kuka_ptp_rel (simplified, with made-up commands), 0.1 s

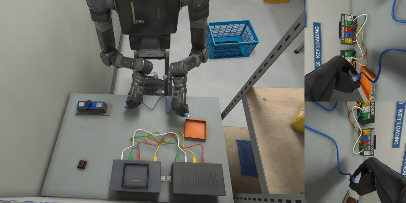R joints 7 6 -47 117 -43 -94 4, 382 -113 56, 22 -65 -73, 96 29 3, 5, tips 14 31 125, 16 58 126, 6 44 66, -10 42 58, -21 40 53. L joints 7 14 -28 123 -16 -77 -19, 446 174 85, 42 54 -73, -81 58 -4, 5, tips 14 -32 124, 16 -59 125, 7 -44 65, -10 -42 58, -21 -41 52. Torso joints 376. Base. Camera 802 29 901, -46 -2 -89, 0 100 -3

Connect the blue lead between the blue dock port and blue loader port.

R: PTP_REL {A1 0.62, A2 1.28, A3 -0.04, A4 0.64, A5 1.99, A6 0.85, A7 -0.76}
R: GRIP(0.0)
L: PTP_REL {A1 2.56, A2 0.04, A3 -1.05, A4 -2.33, A5 3.59, A6 1.77, A7 -2.35}
L: GRIP(0.0)
L: SET_thumb({thumb_x 1.1, thumb_y -1.1, thumb_z -1.1})
L: SET_index({index_x 1.0, index_y 2.1, index_z -1.1})
